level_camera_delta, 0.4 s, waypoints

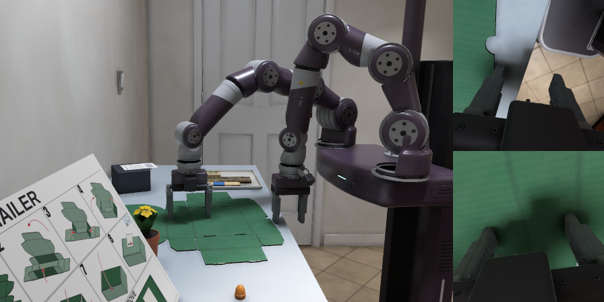R -98 398 1107, 0 100 0, -99 0 -17, 94. L 176 401 1093, -1 100 0, 99 1 17, 62. Base. Camera 413, 0 19 98, 100 -1 0

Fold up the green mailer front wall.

R503517501501500501500 L490501498500500499501 B500500500
